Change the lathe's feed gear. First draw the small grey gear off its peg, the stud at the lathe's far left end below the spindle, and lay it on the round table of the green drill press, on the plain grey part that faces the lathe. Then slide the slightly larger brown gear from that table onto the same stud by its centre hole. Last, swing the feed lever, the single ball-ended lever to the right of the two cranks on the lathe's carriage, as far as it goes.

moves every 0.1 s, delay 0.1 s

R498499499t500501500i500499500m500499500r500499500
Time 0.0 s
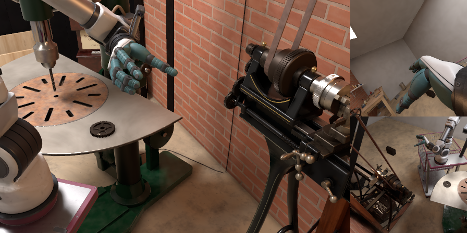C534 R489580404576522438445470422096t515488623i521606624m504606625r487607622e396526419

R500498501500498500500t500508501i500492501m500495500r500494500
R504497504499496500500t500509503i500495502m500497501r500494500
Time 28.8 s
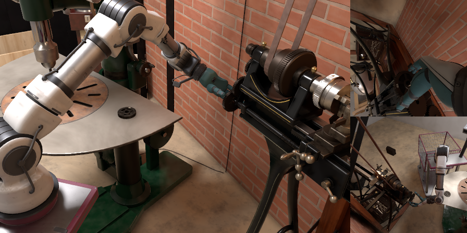C534 R546656505551500414566564539096t515490624i522602626m504603626r488599622e464576475

R498499501
R495499507
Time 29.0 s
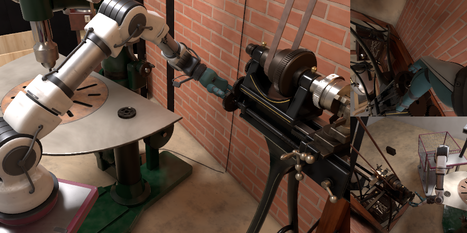C534 R546656505551500414566564539096t515489624i521602625m504605626r488603622e464576475

R490498512500499500500
R483497513498497502500i500502499
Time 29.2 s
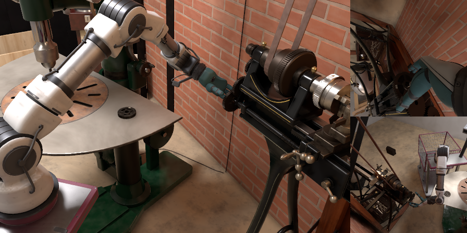C534 R545657507552500414565564539096t515489624i521602625m504605626r488604622e464577476

R478497508496495504500
R473498500494491506500
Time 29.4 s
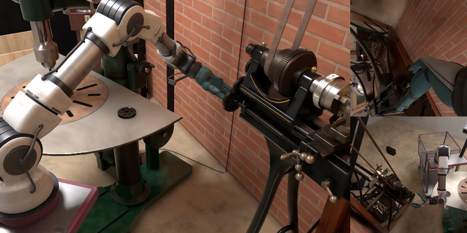C534 R540656510555499416562568540096t515489624i521601626m504605626r488604622e461576477

R472498492493488508500t500511501i500495500m500492500r500493500e492478487
R473497487492487510500t500514501i500492500m500489500r500489500
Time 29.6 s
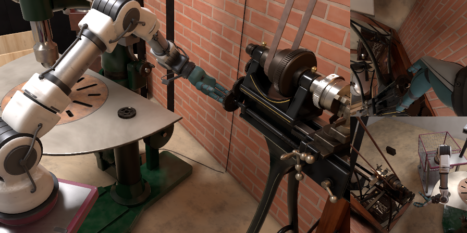C534 R534656509562498422554573541094t515492624i521598626m504603626r488603622e459571475

R477497483492487510500t500513500i500494499m500489500r500489499
R478497481492487510500t500510500m500489500r500490499
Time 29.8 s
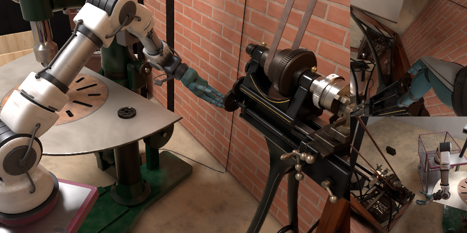C534 R531656507568498427547578542079t515501625i521593627m504596626r488596622e459568473

R481497479491487510500t500511500i500495499m500488500r500489500
R482497477491487510500t500514500i500490500m500488500r500487500
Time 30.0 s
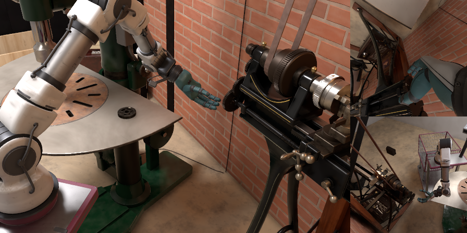C534 R527656503575499434537584541070t515506625i521592626m504590626r488590621e456562469

R484497475491487510500i500489500m500488500r500488500
R486497471491487510500t500510500i500490500m500488500r500488500
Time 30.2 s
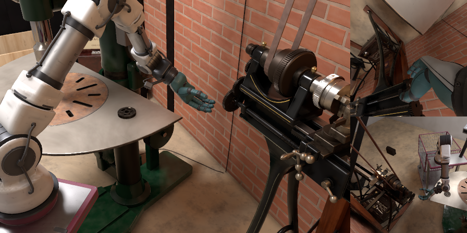C534 R523656497583501444524590537050t515516625i521583626m504580626r488580621e453555462

R489498469491487510500t500508500i500489500m500489500r500490500
R492498465491487510500t500502500i500489500m500494500r500495500e494481470
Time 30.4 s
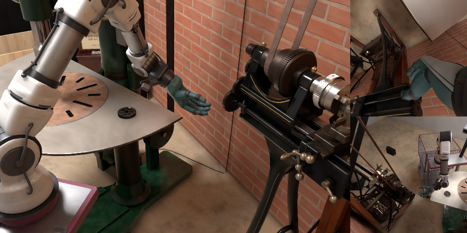C534 R521656493587503450516593534042t515520625i521579626m504575626r488575621e452553459

R496498462491487510500t500503500i500493500m500497500r500497500
R502498457492488510500t500502499i500498499m500498499
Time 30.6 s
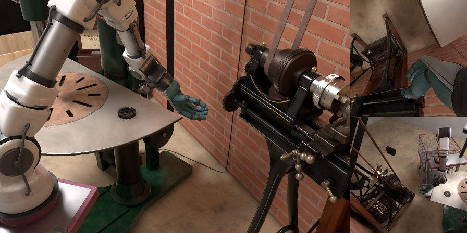C534 R520656485591506459506596528034t515522625i521572626m504570626r488571621e451548453

R508498453492488510500t499500500i500499500m500499500
R513499449492488511500t500501500i500499500
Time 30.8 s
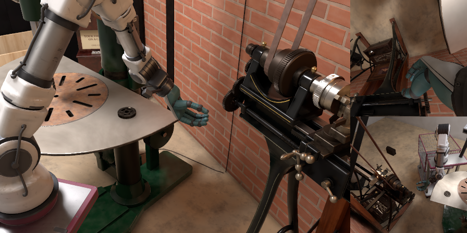C534 R521656476594511467497597522031t515524624i521570625m504569625r488570621e449544446

R517500447493488510500
R519500447494489509500
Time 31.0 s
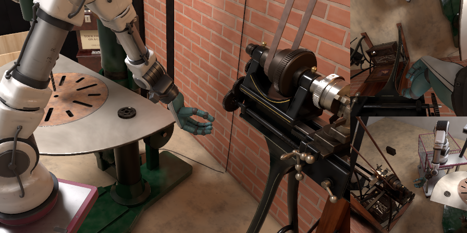C534 R525657466595517475487598516031t515523624i521570626m504569626r488570621e447541439

R520499447495490509500
R520499446496490508500
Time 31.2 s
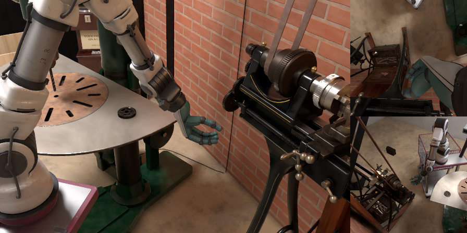C534 R529657455596522482479597510030t515524624i521569626m504569626r488570621e447539432

R520500447497489507500
R520500446498489506500e504499473
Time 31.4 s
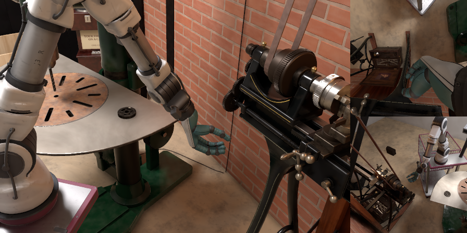C534 R534658444596528489473596506030t515524624i521569626m504569626r488570621e446537427

R520500447498489505500e506500473
R520500446498489504500e509502472
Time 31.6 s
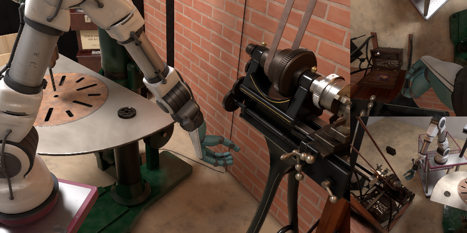C534 R538658433595532496469595502030t515524624i521569626m504569626r488570621e447537421

R520500447498488503500e511504468
R518500450500489502500
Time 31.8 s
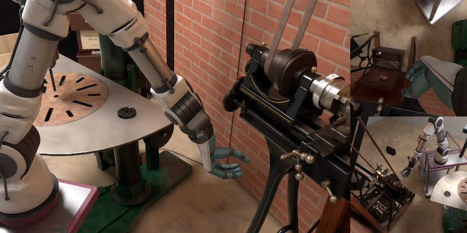C534 R543659422594534504466594498030t515524624i521569626m504569626r488570621e448537415

R517501451501490501500
R518501453503489500500
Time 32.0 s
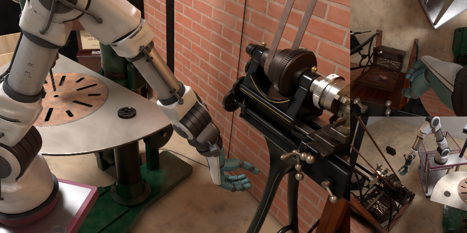C534 R547659412593536512465593495030t515524624i521569626m504569626r488570621e450538407

R517500455504489499500e507514446
R519499454504488497500e505517447
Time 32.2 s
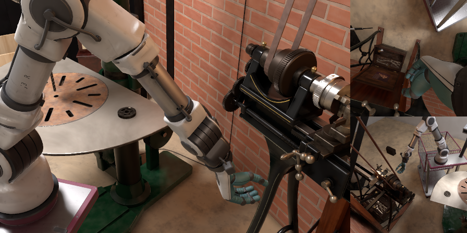C534 R551660402591536520465593494030t515524624i521569626m504569626r488570621e452541394

R523499453505485495500e506523440
R527498458505484492500e506528440
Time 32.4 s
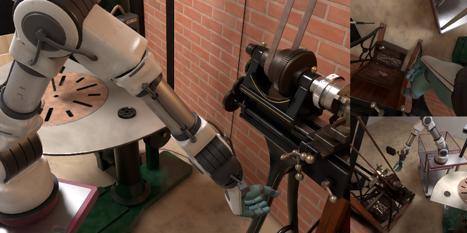C534 R555660393590533530468594494030t515524624i521569626m504569626r488570621e453544384

R530495467505484490500e507531447
R533492478504485489500e509531457
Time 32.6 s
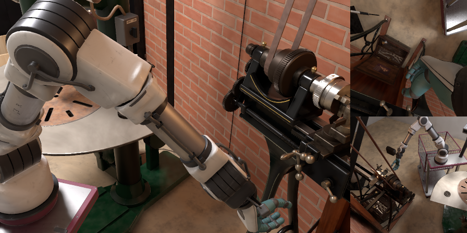C534 R562659386587526541474596494030t515524624i521569626m504569626r488570621e454550371

R533490489504487489500e511530466
R530489499503489490500e512526476
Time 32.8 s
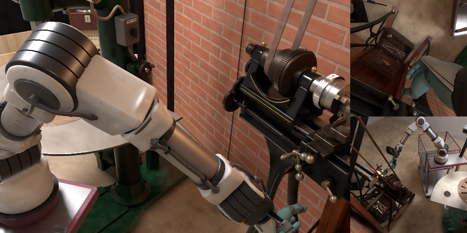C534 R569658382584518551482598494030t515524624i521569626m504569626r488570621e456556362

R527489504503491491500
R521490506502493493500
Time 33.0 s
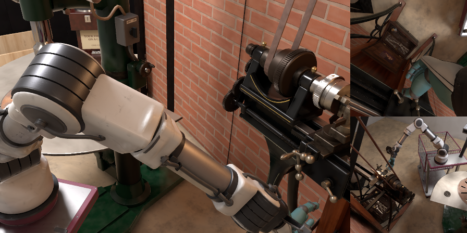C534 R575655383580512558489599495030t515524624i521569626m504569626r488570621e459561357

R515493505502495495500
R508495504501497497500
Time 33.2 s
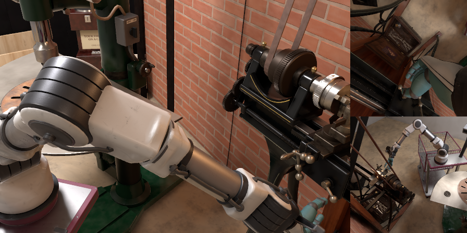C534 R580653384578507562494600496030t515524624i521569626m504569626r488570621e461565355

hold
R499498500500500499500
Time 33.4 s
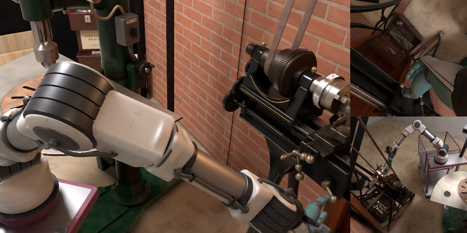C534 R581653385577506564496600497030t515524624i521569626m504569626r488570621e462567354

hold
hold
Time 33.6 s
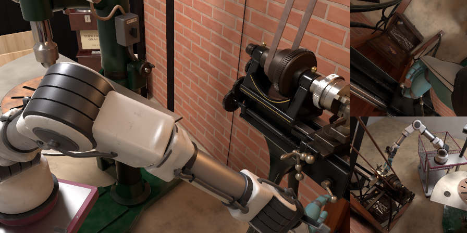C534 R581653385577505564496600497030t515524624i521569626m504569626r488570621e462567354

R504501504
R509504509
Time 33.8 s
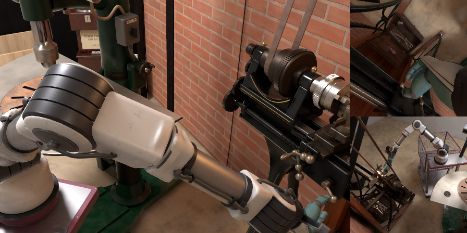C534 R581653385577505563496600497030t515524624i521569626m504569626r488570621e462567354

R513507513
R515507514
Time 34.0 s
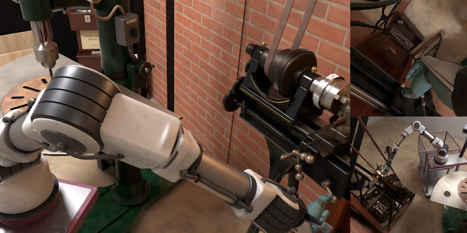C534 R584655388577505564496600497030t515524624i521569626m504569626r488570621e464568354

R514505513
R512501511
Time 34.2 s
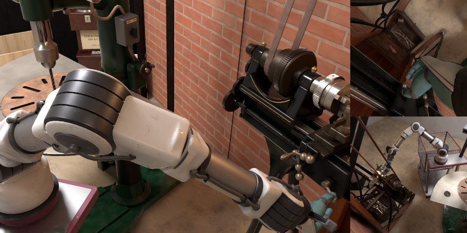C534 R588657391577505564496600497030t515524624i521569626m504569626r488570621e468570356

R510498509
R509497507
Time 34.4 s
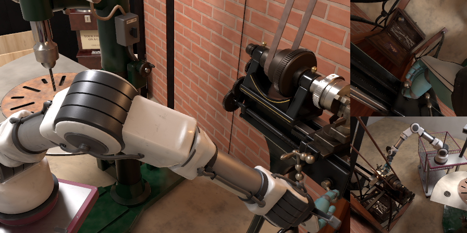C534 R590657393577505564496600497030t515524624i521569626m504569626r488570621e470572358

R505494503
R501491500
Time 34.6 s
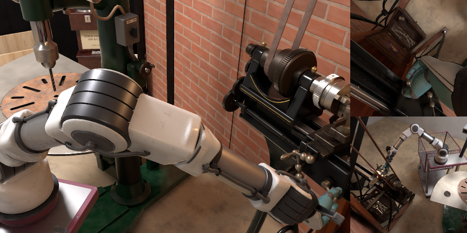C534 R592657395577505564496600497030t515524624i521569626m504569626r488570621e472572360

R499489499
R499490499
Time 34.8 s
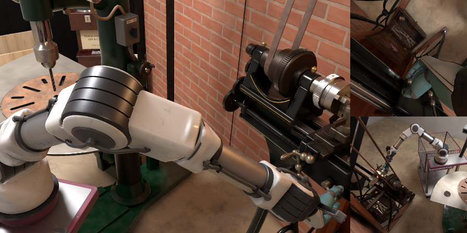C534 R592655395577505563496600497031t515524624i521570626m504570626r488570621e472571361

R499489499m500498499
R498487500m500495498
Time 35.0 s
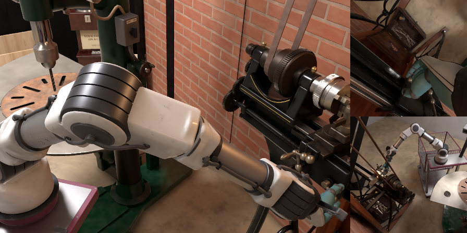C534 R592654394577505563496600497034t515524624i521572626m504574627r488570621e472570361

R498486501i499495499m500492498
R497485502i499491498m501489497
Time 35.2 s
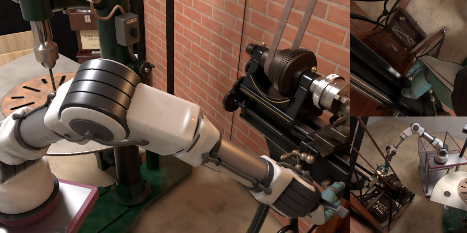C534 R592652395577505563496600497039t515524624i522577627m503578627r488570621e471569362

R496485503i498487498m502486497
R496485504i497483497m502484495
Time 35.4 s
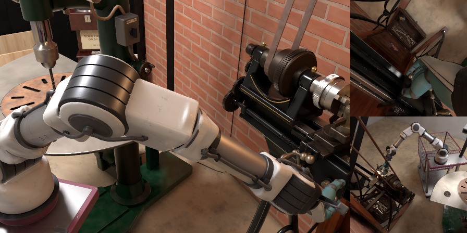C534 R592650395577505563496600496041t515524624i524580626m503579627r488572622e470568363

R495487506i497483497m501482495r500497500
R495491507i498489497m500486495r500495499
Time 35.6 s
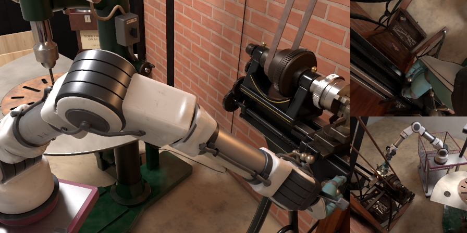C534 R592648395577505563497600496032t515524624i521569625m505572626r488574622e470566364

R496493505
Ri500501501r500494499
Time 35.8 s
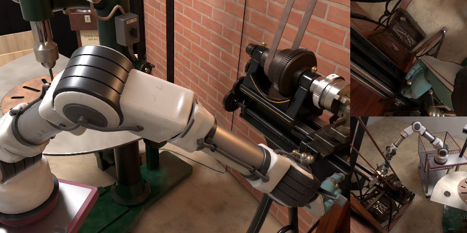C534 R591647396577506563496600496028t515524625i521564624m505570625r487573622e469565364

Ri500502501
Ri500503501m499489496r500494499
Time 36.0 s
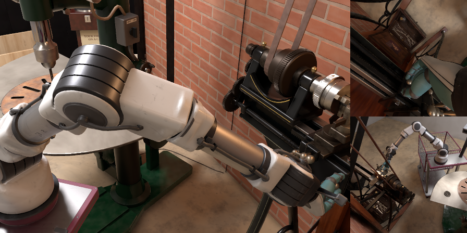C534 R591647396577506563496600496029t515524625i521565625m505570625r487572622e469565365

R498497503r500494499
R496500498i500502501r500499500e500505494
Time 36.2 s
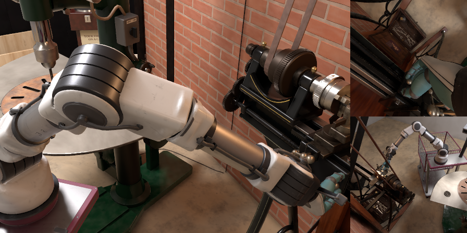C534 R591646396577506563496600496030t515524625i521567625m505571625r487568621e469565365

R492502493t500494500i500508500m498494497r500508501e497505490
R485501486t500482500i500520500m498509499r500520501e491501487
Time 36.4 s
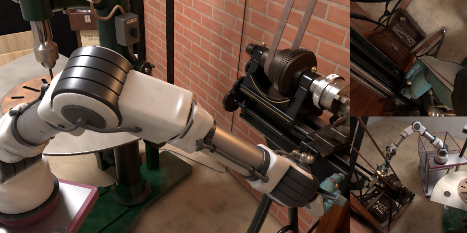C534 R591647395577505563496600496030t515524625i521568625m505569625r487567621e468565364

R477498481t500471500i500530500m498523501r500530500
R471495475t500474500i500527500m500529504r500528500
